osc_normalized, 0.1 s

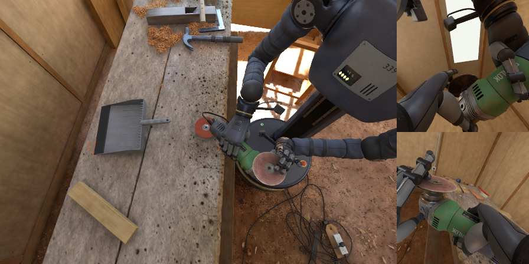R 434 -83 128, 21 37 -90, 93 22 31, 31, tips 22 22 122, 20 73 125, 4 63 124, -12 65 121, -28 70 109. L 414 25 181, 97 18 16, 16 3 -99, 96, tips 14 15 121, 24 -133 108, 5 -87 126, -15 -87 123, -36 -121 89. Camera 659 -17 793, -23 -31 -92, -77 63 -1

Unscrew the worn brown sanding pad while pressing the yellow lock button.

[0.008, 0.001, -0.001, 0.007, -0.002, 0.026, 0.67, 0.000, 0.000, 0.000, 0.000, 0.000, 0.000, 0.000, 0.000, 0.000, 0.000, 0.000, 0.000, 0.000, 0.000, 0.000, -0.004, 0.008, -0.001, -0.013, 0.002, -0.139, -1.00, 0.000, 0.008, 0.000, 0.000, -0.006, -0.006, -0.001, -0.016, 0.001, -0.002, -0.009, 0.000, -0.006, -0.006, -0.006]
